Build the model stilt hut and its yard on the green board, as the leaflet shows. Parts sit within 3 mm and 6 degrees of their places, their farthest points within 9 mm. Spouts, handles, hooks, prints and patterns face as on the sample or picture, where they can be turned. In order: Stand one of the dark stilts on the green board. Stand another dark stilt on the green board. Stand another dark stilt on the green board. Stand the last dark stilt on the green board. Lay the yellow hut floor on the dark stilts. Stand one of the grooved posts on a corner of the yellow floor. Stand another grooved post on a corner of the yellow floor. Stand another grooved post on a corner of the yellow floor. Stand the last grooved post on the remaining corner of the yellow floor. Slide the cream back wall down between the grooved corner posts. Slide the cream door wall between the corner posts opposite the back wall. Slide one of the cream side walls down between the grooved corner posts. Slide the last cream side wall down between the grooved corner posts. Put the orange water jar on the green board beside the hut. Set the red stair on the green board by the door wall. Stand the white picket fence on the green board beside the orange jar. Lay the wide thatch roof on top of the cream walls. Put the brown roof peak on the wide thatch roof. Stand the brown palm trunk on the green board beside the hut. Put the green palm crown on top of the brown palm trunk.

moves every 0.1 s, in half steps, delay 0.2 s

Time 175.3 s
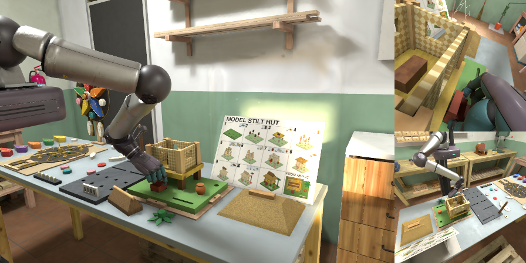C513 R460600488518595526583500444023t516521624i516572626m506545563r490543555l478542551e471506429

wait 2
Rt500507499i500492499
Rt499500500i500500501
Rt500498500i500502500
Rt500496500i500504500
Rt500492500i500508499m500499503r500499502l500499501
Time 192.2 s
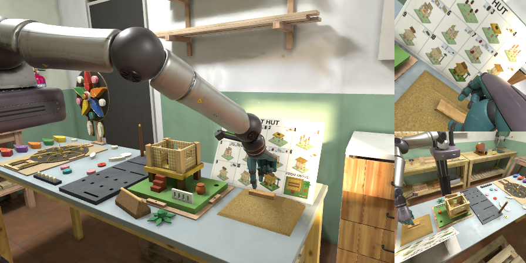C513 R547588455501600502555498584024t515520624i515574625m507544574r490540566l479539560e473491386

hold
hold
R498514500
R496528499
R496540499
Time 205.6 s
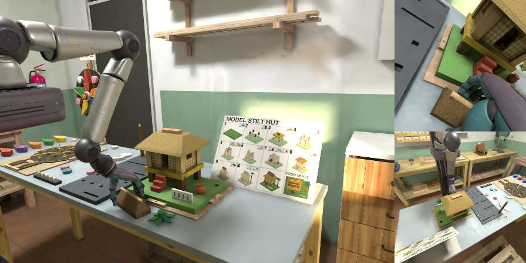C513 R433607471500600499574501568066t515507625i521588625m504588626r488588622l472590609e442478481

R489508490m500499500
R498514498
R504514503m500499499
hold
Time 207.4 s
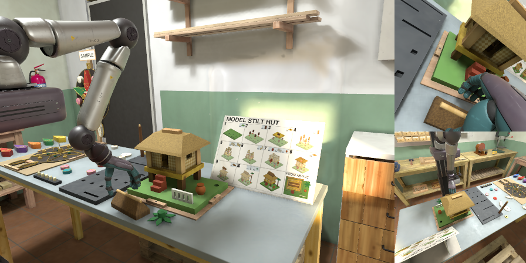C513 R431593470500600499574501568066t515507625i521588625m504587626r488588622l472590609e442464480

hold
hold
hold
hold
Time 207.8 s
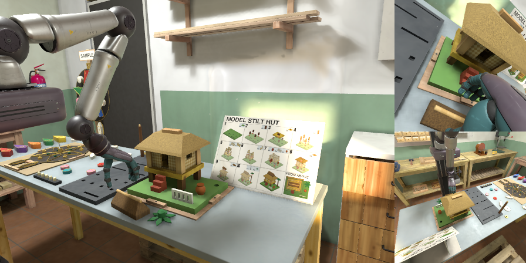C513 R431588469500600499574501568066t515507625i521588625m504587626r488588622l472590609e441460480

hold
R500502500
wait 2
R505488495500496500500
R514480490500492500500
R528494476502488500500
R539520465502486500500
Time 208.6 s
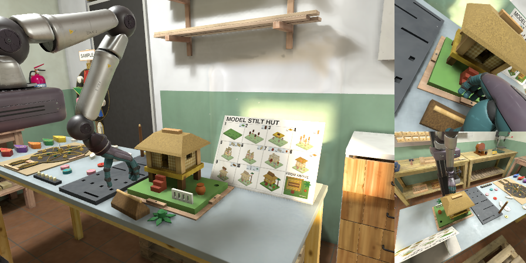C513 R431587469500600499573501568066t515507625i521588625m504587626r488588622l472590609e441460480

R535540467502486500500
R523544477500490500500
R510532489500494500500
hold
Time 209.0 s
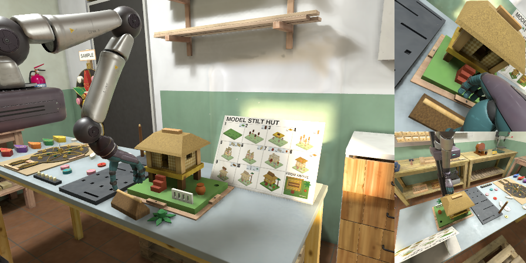C513 R437590465500600500567500574066t515507625i521588625m504587626r488588622l472590609e446461476

hold
hold
R498516498
R498532498
R498548498
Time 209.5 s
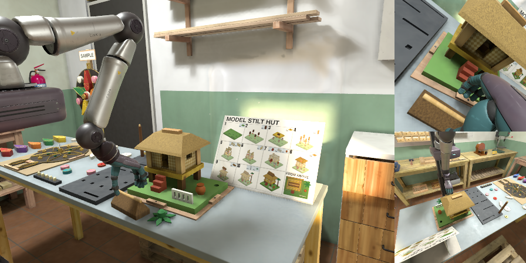C513 R438592464500600500566500575066t515507625i521588625m504587626r488588622l472590609e448465476

R500552500
R500554498
R500552500
R498552498
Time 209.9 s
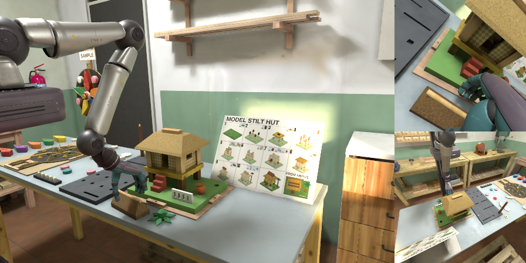C513 R438599464500600500566500575066t515507625i521588625m504587626r488588622l472590609e448472476

R498546500
R498532498
hold
hold
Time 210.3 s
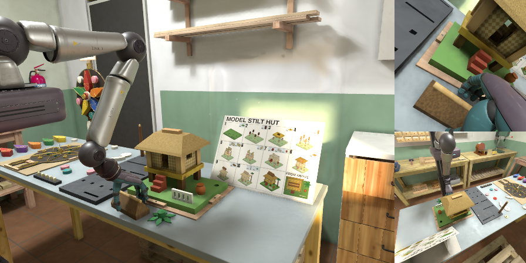C513 R438608464500600500566500575066t515507625i521588625m504587626r488588622l472590609e448482476

R500502500
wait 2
Rt500503500i500494501m500495500r500495500l500494500
hold
Rt500503500i500495500m500495500r500495500l500495500
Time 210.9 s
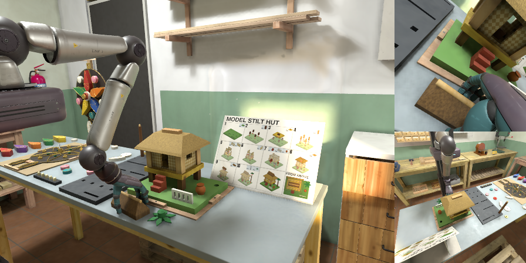C513 R438609464500600500566500575065t515507625i521587625m504587626r488588622l472590609e448482476

Rt500503500i500496500m500495500r500495500l500495500
Rt500503500i500496500m500494500r500495500l500494500
Rt500503500i500495500m500494500r500495500
Rt500499500i500499500m500499500r500494500l500496500
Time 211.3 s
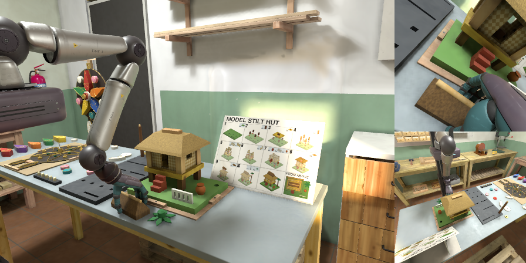C513 R438609464500600500566500575056t515510625i521581626m504581626r488582622l472582609e448482476

Rt500507499i500497499m500499499
Rt500515499i500495499m500498499r500499500
Rt500520498i500492499m500496499r500499500
R500492498t500518498
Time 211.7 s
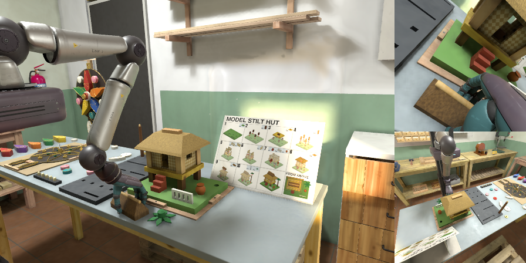C513 R438609464500600500566500575053t516510625i521578625m504578625r488577622l472576609e448482476

R500472498500498500500t500519498i500489499m500493499l500498500
R502442500r500497499
R504408503500496500500
R507384507500496500500
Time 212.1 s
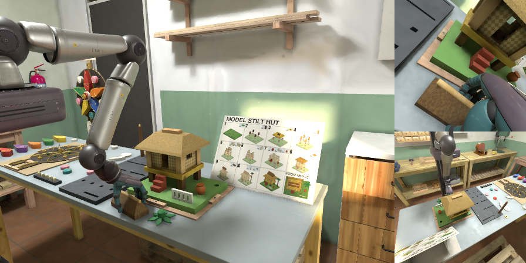C513 R438608464500600500566500575052t516512625i521578625m504578626r488578622l472576609e448481476

R510372512500494500500
R515370520
R522370527500494500500
R529374536500494500500
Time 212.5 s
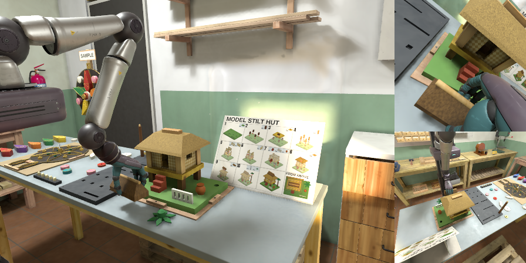C513 R439587466500600500564500577051t516511625i521578626m504578626r487577622l472574609e446455475

R538380544500494500500
R547388555500494500500
R556398564
R562408575500494500500
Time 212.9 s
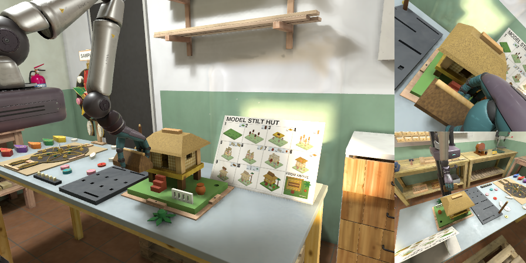C513 R443569471500600500562500579051t516511625i521578626m504578626r487577621l472574609e439433468

R569422584t499519497
R574432591500494500500
R578442594500494500500
R581452596
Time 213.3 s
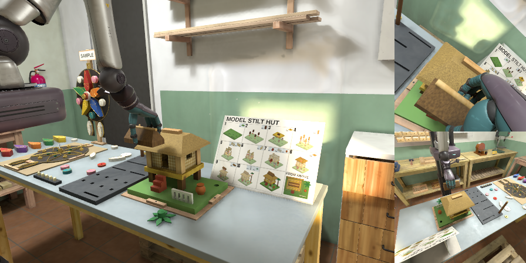C513 R453552483500600500559500581051t516511625i521578626m504578626r487577621l472574609e430414455

R581464596500496498500
R571486587500496498500
R552512562
R529526536500496500500
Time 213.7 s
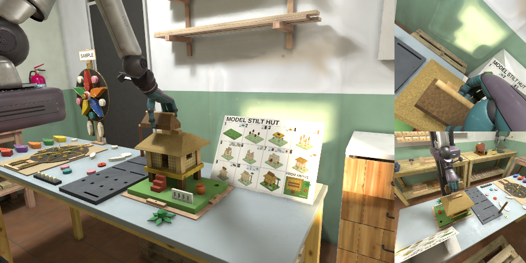C513 R468543502500600499556501583051t515511624i521578626m504578626r487578621l472574609e432412450

R512522514
R503510505
hold
hold
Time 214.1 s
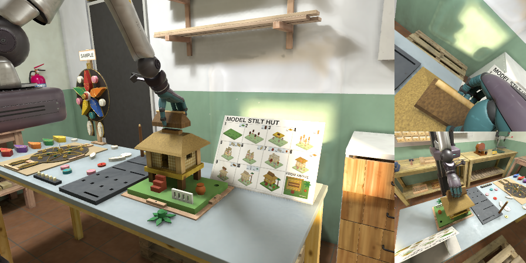C513 R473546508500600499555501584051t515511624i521578626m504578626r487578621l472574609e436416452

hold
R500508500502498500500
R500512502504498501500
R502512502504498501500
R500508500
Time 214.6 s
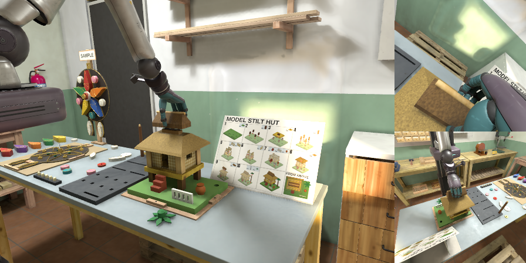C513 R473547508500600500554500584051t515511624i521578626m504578626r487578621l472574609e437417452

R500510498
R498516498
R498520498
R498522500
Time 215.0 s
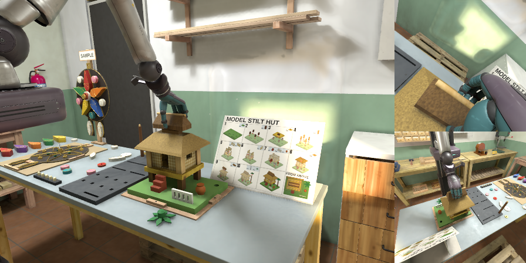C513 R474548509500600501554499584051t515511624i521578626m504578626r487578621l472574609e439418452

R498522500
R498522500
hold
hold
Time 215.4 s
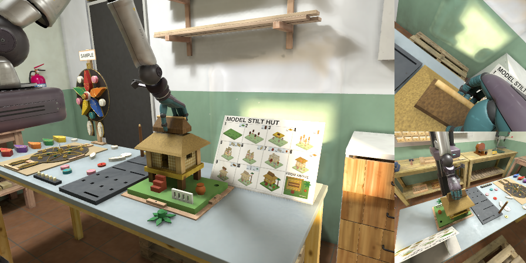C513 R473552509500600501554500584051t515511624i521577626m504578626r487577621l472574609e440421455

hold
R500504498
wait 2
Rt500510499i500496499m500497499r500499500
R500502500t499500500i500499500m500499500r500500501
Rt500498500i500502500m500502500r500502500l500502500
Rt500496500i500504500m500505500r500504500l500505500
Rt500492500i500513500m500513500r500512499l500513500
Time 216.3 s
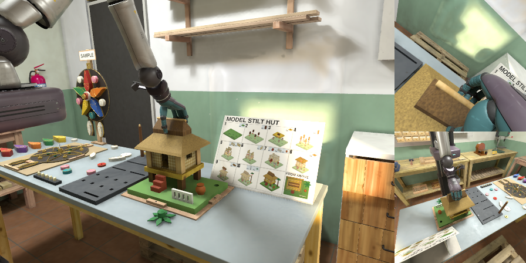C513 R473553509500600501554499584054t514509624i521578625m504578626r487578622l472574609e440421455

R498498498t501492500i500511500m500510500r500510500l501513500
R498482498t501498500i500507500r500507500
R498462498i500501500
R500442498t500503500l500502499
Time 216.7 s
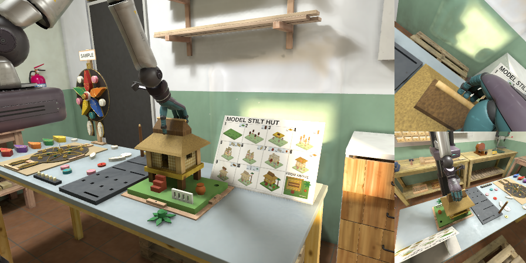C513 R473553509500600501554499584073t515501624i521589626m504589626r487589622l472589609e440421455

R500432498
R498428500500498500500
R493430509
R476442539498496502500
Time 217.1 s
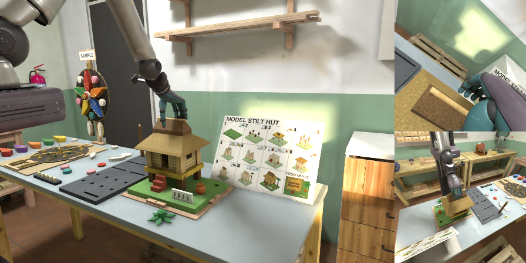C513 R473545509500600501554499584071t515504624i521590626m504589626r487590622l473588609e438416450

R458458571498494502500
R441480601498492502500
R434496612498492500500
R431510615498492500500
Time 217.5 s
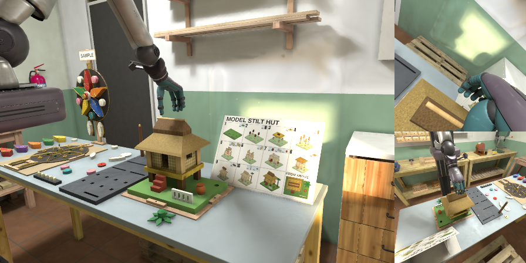C513 R470534514499600500552500585070t515504624i521590626m504589626r487590622l473588610e433411446

R431516615498492500500
R433520616498492500500
R433524616498492500500
R433526616498492500500
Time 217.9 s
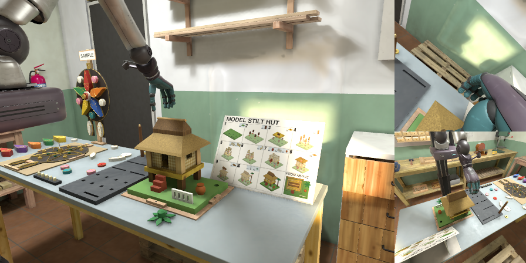C513 R459535533499600499548502588070t515504624i521590626m504589626r487590622l473588610e424414459

R433528614498492500500
R434530612498492500500
R434532612498492500500
R434534612498490498500
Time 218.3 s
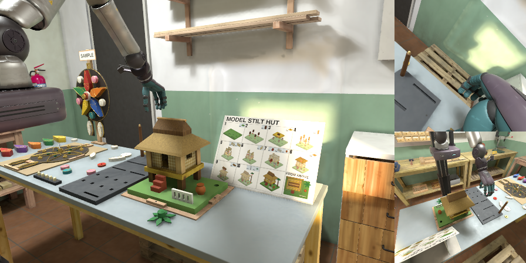C513 R448539553499600497544503590070t515504624i521590626m504589626r487590622l473588610e417422472

R434536612498490498500
R436540612498492500500
R436544610500492500500
R439550604500492500500
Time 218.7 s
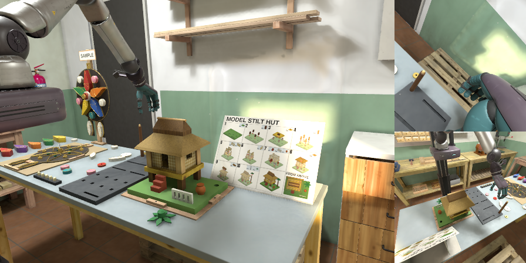C513 R435545575500600495538505592070t515504624i521590626m504589626r487590622l473588610e410438486

R442556597500492500500
R455558572500494500500
R471554546500496500500
R487536522
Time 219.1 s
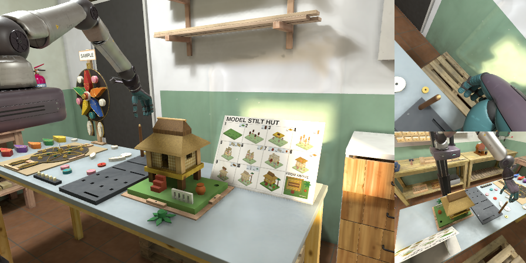C513 R425553593500600493534506594070t515504624i521590626m504589626r487590622l473588610e406458494

hold
hold
hold
hold
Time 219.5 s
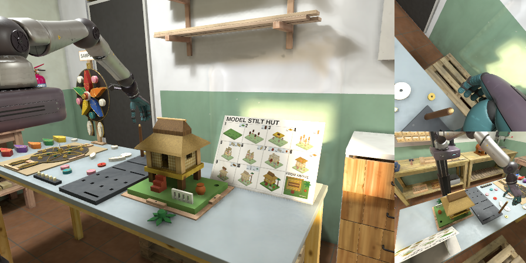C513 R422560597500600493533507594070t515504624i521590626m504589626r487590622l473588610e405465496

hold
hold
R503498496
hold
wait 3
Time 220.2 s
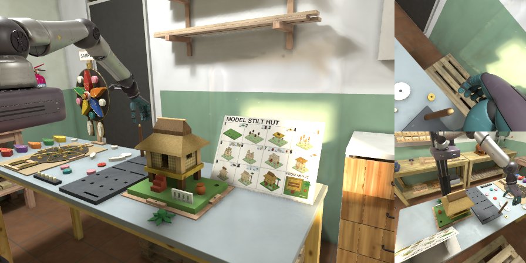C513 R422559597500600493533506594070t515504624i521590626m504589626r487590622l473588610e405464496

Rt500498500i500502500m500501500r500499500
Rt500493500i501508500m501505500r500484496l500498501
Rt500488500i502510500m501511500r501459480l504470497
Rt500486499i502513499m502514500r503454456l506451477
Rm502512499r503471452l505458453
Ri501505499r502490470l502483455
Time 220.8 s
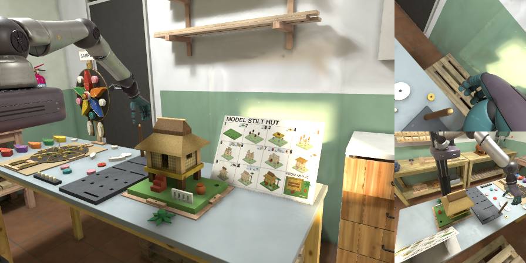C513 R423559597500600493533506594089t515494625i522599626m505597626r487559610l476567610e405464496

Rl500500477
Rr500500498l500503493
R498502498t500510501i500495501m500493500r500501496l500501497
R500514498500498500500t500516501i500488501m500487500
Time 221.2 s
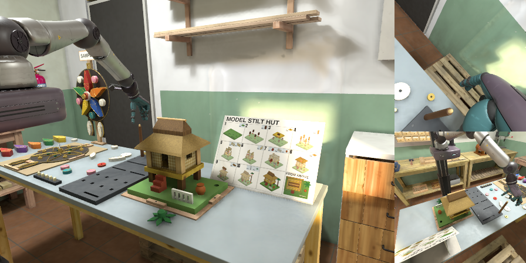C513 R423559597500600493533506594096t515488623i524606624m507606625r490539570l479538562e405464496

R500528498t500515501i500486501m500487501
R500542498t500512500i500488500m500487500
R500548498t500514500i500489500m500488500
R498548498t500514500i500489500m500488500
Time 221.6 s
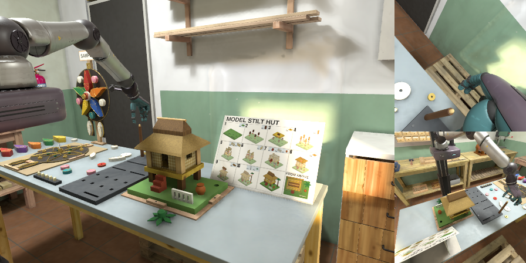C513 R423562597500600493532506595074t515504624i524592626m507593625r490540566l478539560e405468496

R501548496t500513500i500489500m500488500
R501548496500500500500t500509500i500488500m500488500
R501550496t500501500i500498500m500499500
R501550496t501513497i499493498m499493498r500500498l500501498
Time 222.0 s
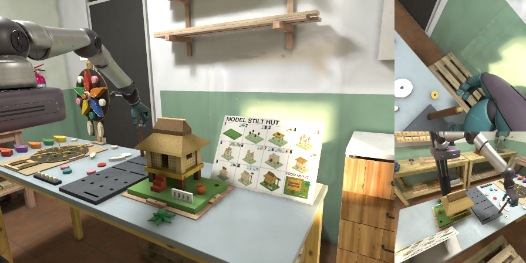C513 R422569597500600493532506595047t515518624i524580626m507580625r490540566l479539560e405473497

R498550498t500502499i500497499m500498499r500500499l501500500
R500548498t501514496i499490498m500490498r500500498l501500499
R500548498t499495501i501499501m500499501r500500501l500500501
R500546498t500507499i500498500m500497500r499500500l500500499
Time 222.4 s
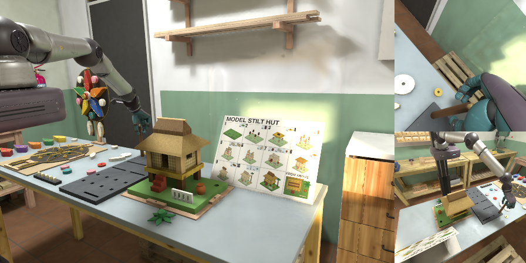C513 R422578597500600493532507595029t516527623i523571624m506572624r490540565l479539559e405484497

R501542496t499492502i501502501m500502501r500500501l500500501
R501530496m500501501
hold
R500504498
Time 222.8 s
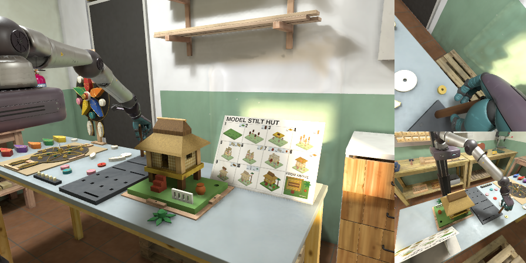C513 R422585597500600493532507595024t515530623i523569625m506569624r490540565l479539559e405491496

hold
hold
Rt500505500i500496500m500495500
hold
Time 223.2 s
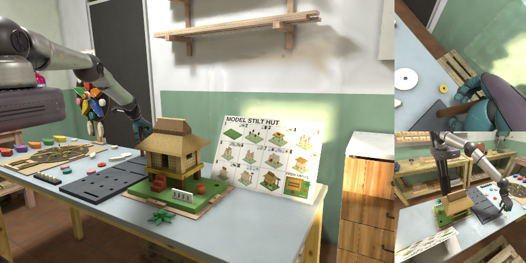C513 R422587597500600493532507595032t515523624i524570625m506570625r490540566l479539560e405493496

Ri500496500m500495500
Rt500503500i500496500m500495500
Rt500503500i500496500m500495500
Rt500503500i500496500m500495500
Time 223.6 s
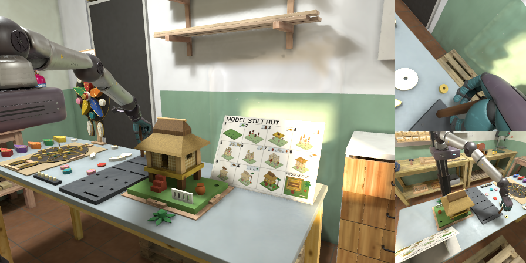C513 R422587597500600493532507595021t515528624i524565625m506564625r490540566l479539560e405493496

Rt500503500i500496500m500495500
Rt500503500i500496500m500495500
Rt500504500i500495500m500495500
Rt500499500i500495500m500500499
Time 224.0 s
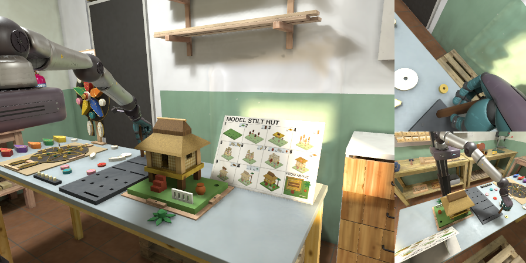C513 R422587597500600493532507595014t515531624i524560625m506559626r490540566l479539560e405493496

Ri500495500m500500499
Rt500504499i499499500m500497499
Rt501510498i499499499m500495499r500500498l500500498
Rt501507499i499501499m500496499r500500497
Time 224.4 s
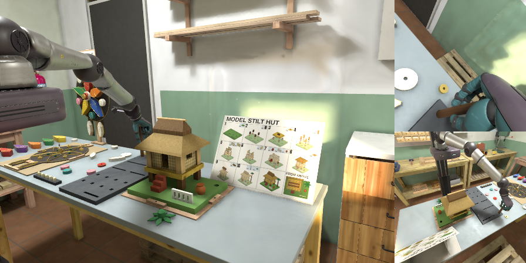C513 R422587597500600493532507595012t515530624i524556626m506557625r490540566l479539560e405493496

R500498498t501507499i500499499l501500497
R500484498i500498499r500500497
R500468498r500500497l501501498
R500444498t500506498m500496498l500501498
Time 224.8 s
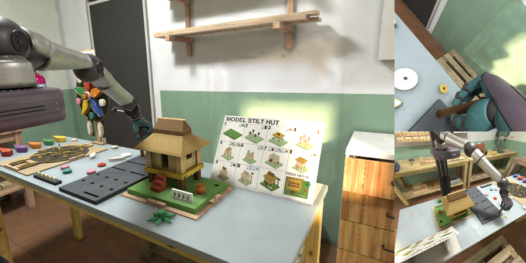C513 R422587597500600493532507595010t515532625i524558625m507557626r490540563l479539557e405493496

R501424496r500501498
R505400493l500501498
R510380485t500507498r499501498
R520370475e523362483
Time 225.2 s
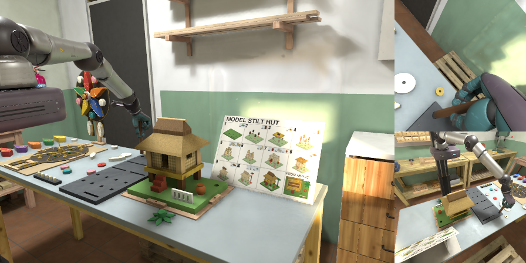C513 R423575597500600493532506595010t515532624i524557625m507556625r491541560l479540554e405479497

R530370462m499495498r499501499l500500499e528362474
R544386444i499497499r500501499
R557404427t500508498l500500499
R571432411r500501498
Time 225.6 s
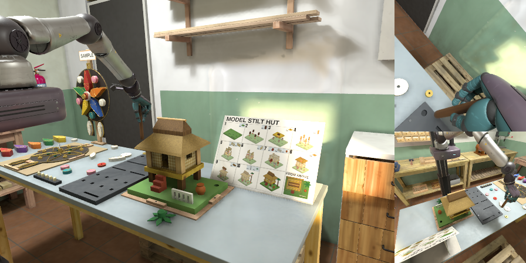C513 R427554592500600493532506595010t515532624i524557625m506556625r490542559l478541553e409455493

R581452400
R586468395l500501499
R588472393
R586472393
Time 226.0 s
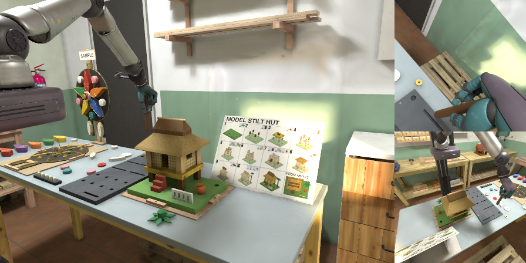C513 R440544577500600493532506595010t515532624i524557625m506556625r490543557l478541552e418438484

R588472393
R588474393
R588474393
R588474391
